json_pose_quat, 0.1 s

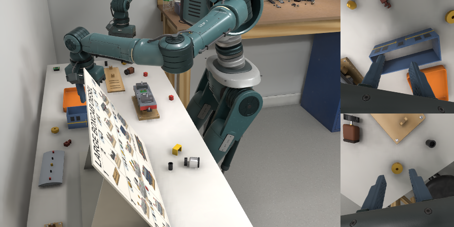R 351 -280 910, 0 0 -100, 88 -47 0, 42. L 513 222 942, -8 -12 -99, 84 -55 0, 44. Base. Camera 506 1295 1485, -20 -85 -49, -97 23 0
{"right": {"position": [0.351, -0.280, 0.910], "rotation": [0.000, 0.858, 0.514, 0.000], "gripper": 0.042}, "left": {"position": [0.513, 0.222, 0.942], "rotation": [0.035, 0.877, 0.474, -0.064], "gripper": 0.044}, "base": [0.000, 0.000, 0.000]}

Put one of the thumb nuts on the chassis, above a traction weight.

{"right": {"position": [0.351, -0.280, 0.909]}, "left": {"position": [0.566, 0.229, 0.931], "rotation": [0.021, 0.920, 0.389, -0.043]}}
